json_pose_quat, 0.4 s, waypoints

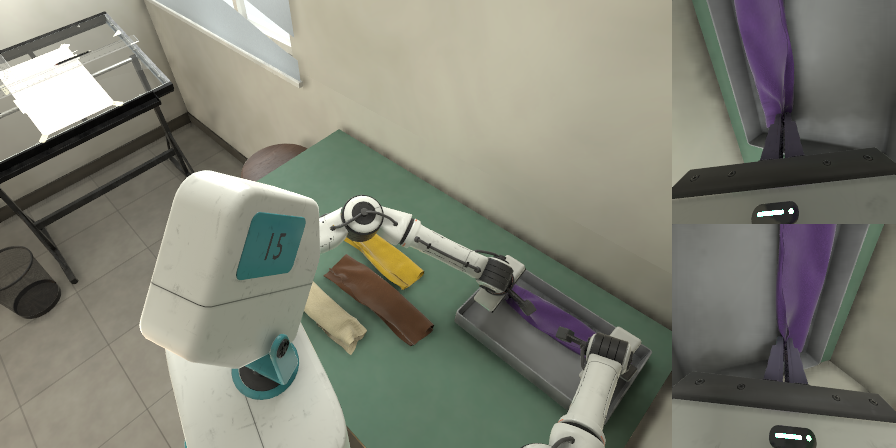R 761 -197 24, 52 2 -86, 83 24 51, 4. L 683 66 26, 48 14 -87, -83 -24 -50, 4. Base. Camera 92 -300 1025, 24 61 -76, 89 -44 -7
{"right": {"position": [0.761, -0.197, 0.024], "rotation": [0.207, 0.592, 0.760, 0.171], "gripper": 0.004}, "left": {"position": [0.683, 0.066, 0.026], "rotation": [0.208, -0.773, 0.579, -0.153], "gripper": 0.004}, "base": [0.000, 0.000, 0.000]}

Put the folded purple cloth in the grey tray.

{"right": {"position": [0.761, -0.197, 0.027], "rotation": [0.207, 0.592, 0.761, 0.167], "gripper": 0.022}, "left": {"position": [0.683, 0.066, 0.028], "gripper": 0.022}}
